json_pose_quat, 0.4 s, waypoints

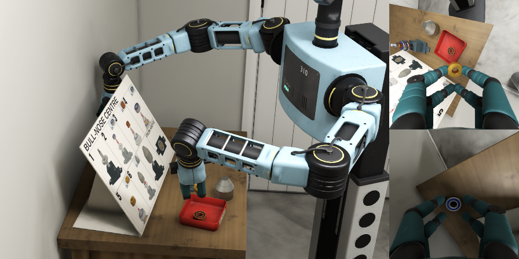R 539 -440 36, 0 0 -100, -66 75 0, 31, tips 19 -24 131, 19 24 131, -19 23 131, -19 -23 131. L 472 141 171, -16 -37 -91, 9 92 -39, 19, tips 18 19 131, 19 -16 130, -19 -5 126, -19 6 127. Base. Camera 895 1344 1108, -29 -81 -52, -95 33 2
{"right": {"position": [0.539, -0.440, 0.036], "rotation": [0.001, 0.351, -0.937, -0.002], "gripper": 0.031, "thumb": [0.019, -0.024, 0.131], "index": [0.019, 0.024, 0.131], "middle": [-0.019, 0.023, 0.131], "ring": [-0.019, -0.023, 0.131]}, "left": {"position": [0.472, 0.141, 0.171], "rotation": [0.070, -0.062, -0.976, 0.194], "gripper": 0.019, "thumb": [0.018, 0.019, 0.131], "index": [0.019, -0.016, 0.130], "middle": [-0.019, -0.005, 0.126], "ring": [-0.019, 0.006, 0.127]}, "base": [0.000, 0.000, 0.000]}

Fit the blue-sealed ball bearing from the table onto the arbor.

{"right": {"position": [0.544, -0.438, 0.013], "rotation": [0.000, 0.351, -0.937, -0.001], "ring": [-0.019, -0.024, 0.131]}, "left": {"rotation": [0.070, -0.062, -0.976, 0.195], "gripper": 0.004, "thumb": [0.018, 0.003, 0.125], "index": [0.019, 0.008, 0.118], "middle": [-0.019, 0.006, 0.120], "ring": [-0.019, -0.006, 0.120]}}
